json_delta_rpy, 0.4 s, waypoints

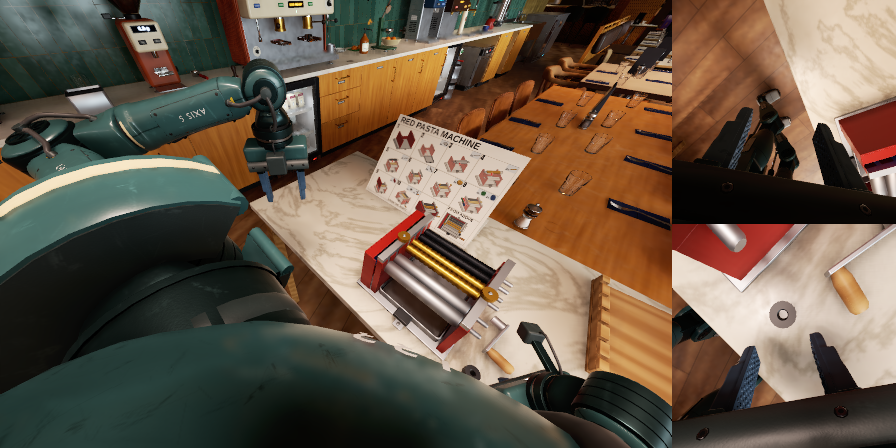R 343 -81 62, 12 21 -97, 87 -49 0, 50. L 259 423 262, 0 -1 -100, 82 -57 0, 60. Base. Head 48 46. Camera 83 60 571, 46 52 -72, 75 -66 0

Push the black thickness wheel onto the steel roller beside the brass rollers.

{"right": {"position": {"x": 14.5, "y": 19.0, "z": -19.8}, "rotation": {"roll": 0.0, "pitch": 0.0, "yaw": -0.1}, "grip": 0.42}, "left": {"position": {"x": 0.5, "y": 0.6, "z": 0.1}, "rotation": {"roll": 0.1, "pitch": 0.1, "yaw": -0.1}}, "base": {"forward": 0.0, "left": -0.1, "turn_left": 0.0}, "head": {"pan": -0.1, "tilt": 0.0}}
